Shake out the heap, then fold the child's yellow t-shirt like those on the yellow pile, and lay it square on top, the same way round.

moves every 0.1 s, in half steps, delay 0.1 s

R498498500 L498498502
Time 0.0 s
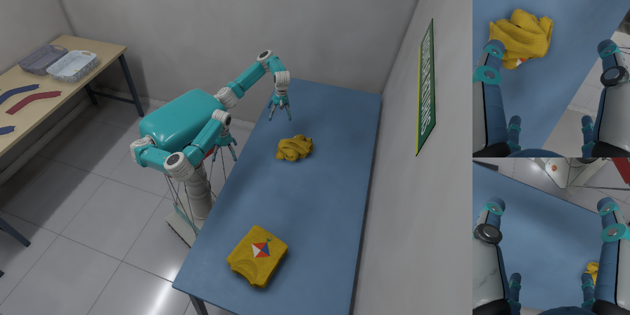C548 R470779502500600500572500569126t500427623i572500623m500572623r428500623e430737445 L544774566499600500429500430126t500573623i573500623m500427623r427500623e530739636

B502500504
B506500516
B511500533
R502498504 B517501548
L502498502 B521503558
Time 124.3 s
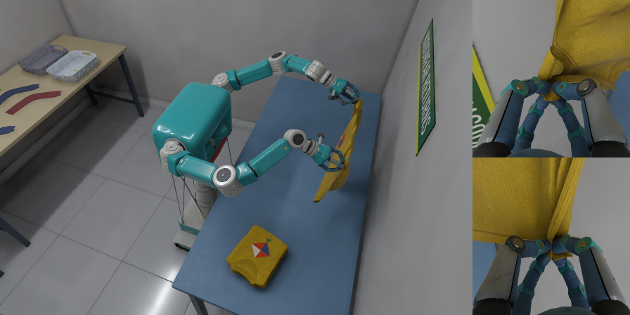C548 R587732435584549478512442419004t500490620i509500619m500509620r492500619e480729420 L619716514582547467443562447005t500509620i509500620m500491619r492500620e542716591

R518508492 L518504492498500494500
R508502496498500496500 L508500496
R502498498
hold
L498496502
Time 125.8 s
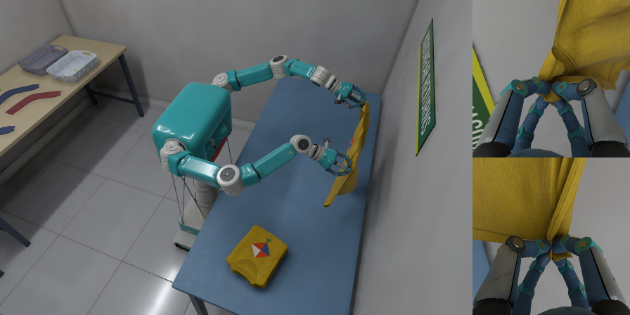C548 R593734433586545476509440421004t500490620i509500619m500509620r492500619e482732423 L624718511584543466446564446005t500509620i509500620m500491619r492500620e543718588

R486514506502500504500 L486510506502498504500
R474530510504500510500 L474526512504498508500
R468536510506502512500 L468532514504500510500
R468536512506500510500 L468532514504500512500
R468538514504500512500 L466534514506500514500
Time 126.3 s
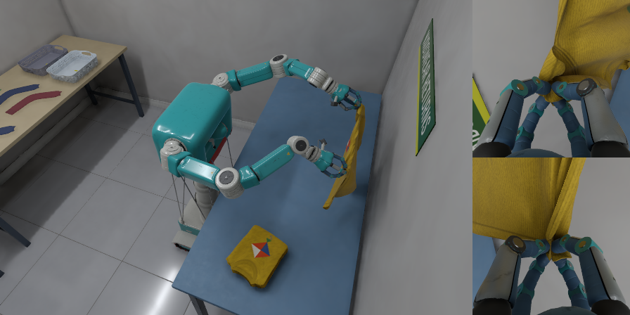C548 R588740434583550477512442419004t500490620i509500619m500509620r492500619e481734420 L620723513582547468443563447005t500509620i509500620m500491619r492500620e543719591

R468536512504500512500 L466534514506500514500
R466538514506500512500 L462534516504500514500
R462538516506500514500 L460534516506500514500
R460540514506500516500e490506486 L460536518506500514500
R458540516506500516500e486504484 L458540518506500516500
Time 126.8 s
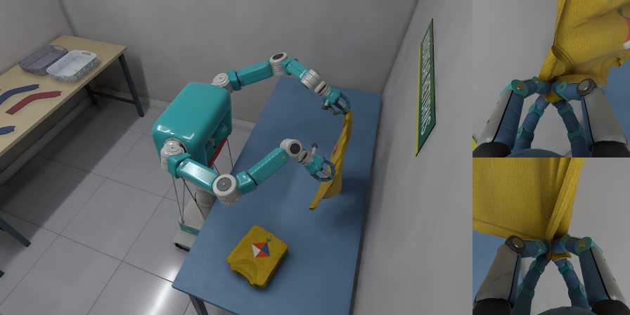C548 R580751438577560479518448417004t500490620i509500619m500509620r492500619e478738415 L610733517575559470435557450005t500509620i509500620m500491619r492500620e543721597

R456540518506500516500 L454540520508500518500e498498520
R452540518508500516500 L450540520508500518500
R448540520508500518500 L448538520508500518500
R446540522508500518500 L446542522508498520500
R444540524508500520500 L444542524508498522500
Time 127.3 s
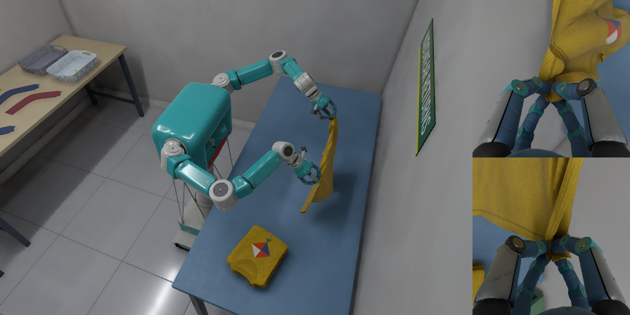C548 R567763443567573484526457414004t500491620i509500619m500508620r493500619e474740411 L598745521564572474426549454005t500509620i509500620m500491619r492500620e543721604

R440538524508500522500 L440542524508500522500
R436536526510500522500 L436540524510500522500
R434534526510502522500 L432540526510500522500
R432534526510500524500 L428540528510500524500
R432532528510500524500e490510490 L426540530510500526500
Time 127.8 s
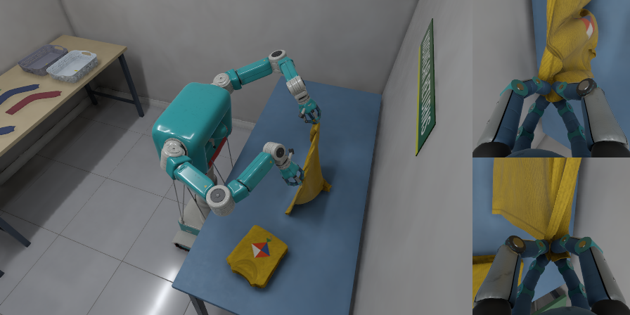C548 R550775450551585490533470410004t500491620i509500619m500508620r493500619e471744408 L581758528548586481418537457005t500509620i509500620m500491619r492500620e543723609

R430530530508500522500e488506490 L420538532512500526500
R428530530508500522500 L416538534512500528500
R430528530510500522500 L414538534512500528500
R430536528510500522500 L414546534512500528500
R434532526508500522500 L418544532512500528500
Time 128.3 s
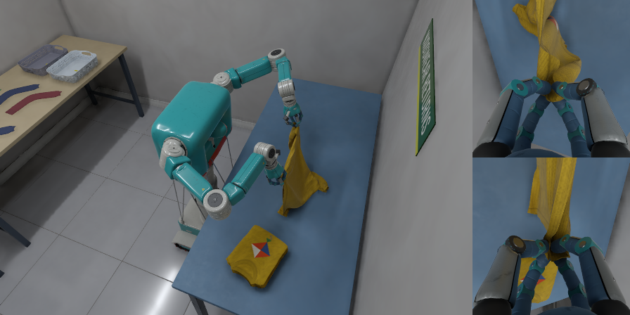C548 R531784458532595498538485409004t500491620i509500619m500508620r493500619e468747405 L558770536525596490410519460005t500509620i509500620m500491619r492500620e542725614

R436534524508500522500 L420544530512500528500
R440538526508500516500 L422548530510500524500
R444544524506500512500 L426552528508500520500
R446548522504500512500 L430554526508500518500
R450548520504500510500e492526496 L434554526508500518500
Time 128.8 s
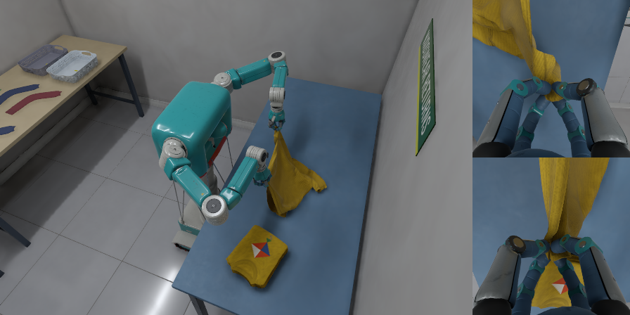C548 R514795464516599504539497408004t500491620i509500619m500508620r493500619e466754404 L537783544503600499408502461005t500509620i509500620m500491619r492500620e543731617

R454548520504500510500e492526496 L438554524506500516500e500526504
R454548518504500510500 L442556522506500516500
R458546518504500510500 L446554520506500516500
R460546516504500510500 L448554518506500516500
R464544514502500508500 L452552518504500512500
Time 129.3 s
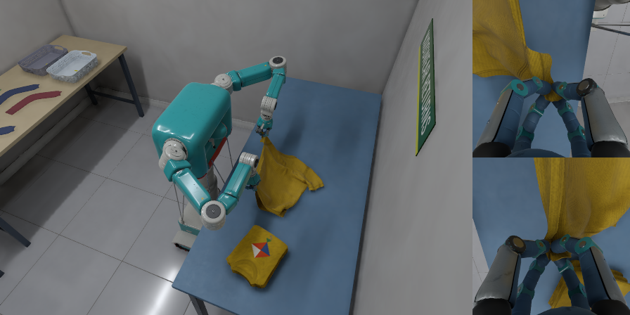C548 R501810470506599508539505408004t500491620i509500619m500508619r493500619e463764403 L519801551486599506409489461005t500509620i509500620m500491619r492500620e544741618

R466542512502500506500 L456552516504500508500
R470540512502500504500 L460550516
R472538512502500504500 L464548514500500502500
R474534512502500504500 L466546512500498502500
R474534510 L466544512500500502500
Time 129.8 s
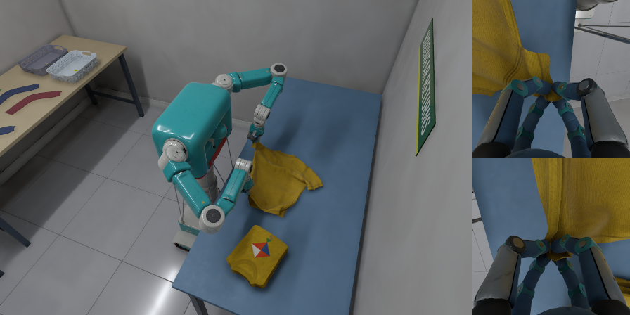C548 R493822473500599510539509408004t500491620i509500619m500508619r493500619e460772404 L508816555480598508410485460005t500509620i509500620m500491619r492500620e544752617

R476532508502500502500 L470542512500500502500
R478532508502500504500 L472542510
R482528508 L474540508500500502500e498530494
R482528508500500502500 L476538508502500502500
R482526506500500502500 L478536508502500502500
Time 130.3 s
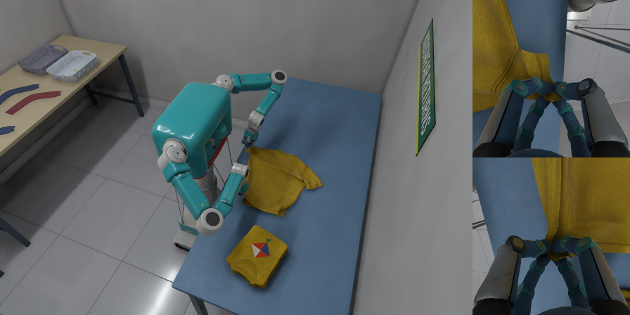C548 R487830475498599511539511408004t500491620i509500619m500508619r493500619e458777404 L500827557478597509410484460005t500509620i509500620m500491619r492500620e544759616

R484526506502500504500 L480536508
R484526506 L482536508500500502500
R486522506 L482532506
R492512504 L490520504
L496506502
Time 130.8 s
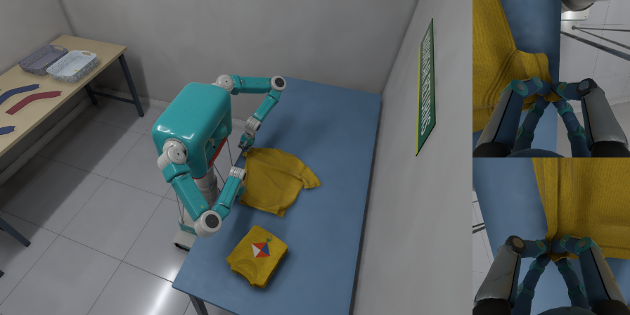C548 R483838477496599512538513409004t500491620i509500619m500508619r493500619e456782405 L495837559477597510410483460005t500509620i509500620m500491619r492500620e542768616

R498498500
R498498500
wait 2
R500498500 L500498500
R500500500
L500498500
R500498500
hold
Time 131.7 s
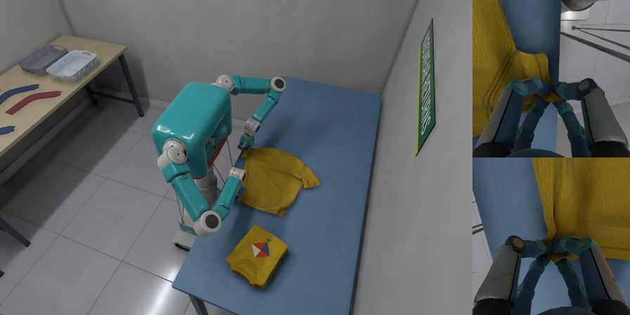C548 R483839477496599512538513409004t500491620i509500619m500508619r493500619e455783405 L495838559477597510410483460005t500509620i509500620m500491619r492500620e542769616

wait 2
R500494500 L502492500
R500492500498500500500 L506484498500500498500
R502492498 L508480496498500496500
R504492498498500500500 L510478496498500496500
R506490498 L514476494498500496500
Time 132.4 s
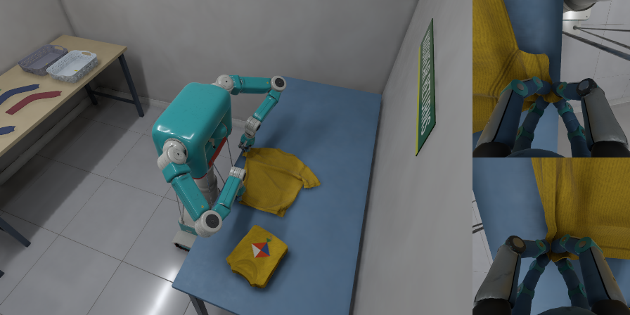C548 R484838477496599511539512409004t500491620i509500619m500508619r493500619e456782405 L496836559478597509410484460005t500509620i509500620m500491619r492500620e543767615

R506488500498500500500 L516474492498500496500
R506488498496500500500 L520472492498500494500
R508488496496500498500 L524472490496500492500
R512488496496500498500 L530472486496500492500
R514488494494500498500 L536474484496500492500
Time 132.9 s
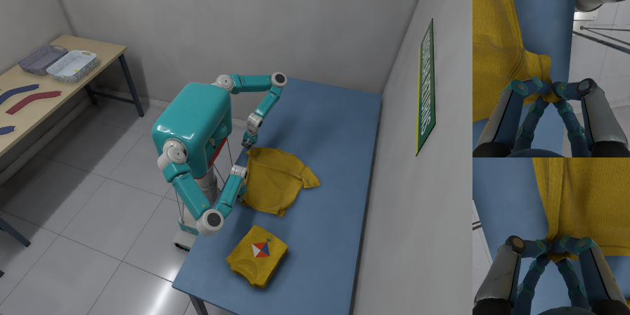C548 R486836476497600508539509408004t500491620i509500619m500508619r493500619e459780406 L503829556484598506409488460005t500509620i509500620m500491619r492500620e544760616

R516488494494500498500e516484504 L546474480496500490500
R518490494494500498500 L552476478496500488500
R522490492494500498500 L562480474494500486500
R524492490494500498500 L568484470494500486500e504474496
R528494488494500496500 L570490468496500488500
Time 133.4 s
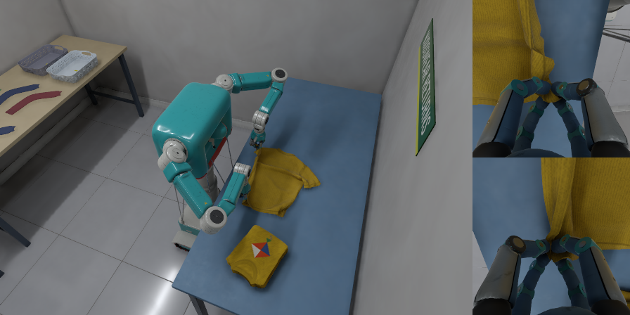C548 R492833474498600503539503408004t500491620i509500619m500508619r493500619e463777407 L518823550494600502408496461005t500509620i509500620m500491619r492500620e545753615

R528498488 L570498468498500492500
R528504488498500498500 L570510470498500496500
R528506488498500500500 L568522472
R526510490 L560530474
R524510490 L552530476
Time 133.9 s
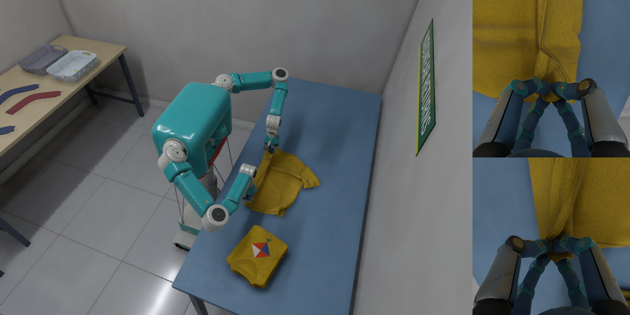C548 R499834471499600500539500408004t500491620i509500619m500508619r493500619e464776408 L535825542499600500408499461005t500509620i509500620m500491619r492500620e546753612

R518510492 L542528480
R514510494 L534528486
R510510496 L528526490
R510508496 L522524490
R508508498 L518522490
